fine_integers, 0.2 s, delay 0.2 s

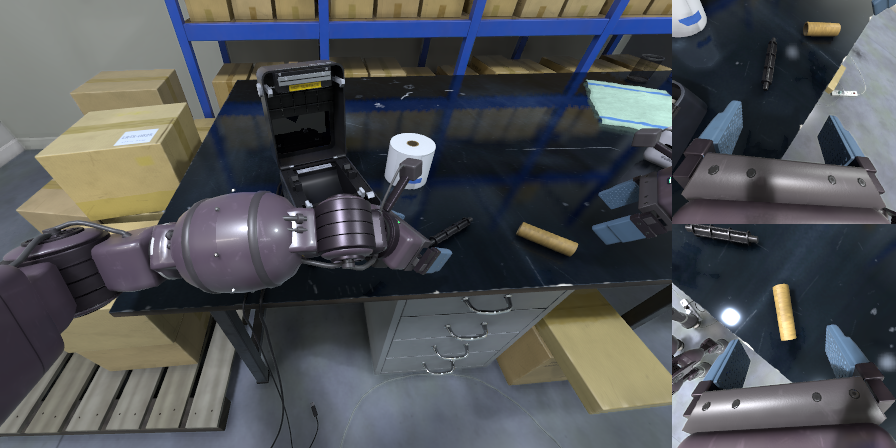R 622 -516 119, 39 37 -84, 75 -66 6, 94. L 600 -161 107, 35 -73 -58, -88 -47 6, 94. Camera 306 -6 453, 70 -5 -71, -8 -100 0
62250,-51565,11933,-25952,-11941,-7860,9400,60005,-16139,10750,20879,-12001,10257,9389

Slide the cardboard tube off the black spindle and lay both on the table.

done
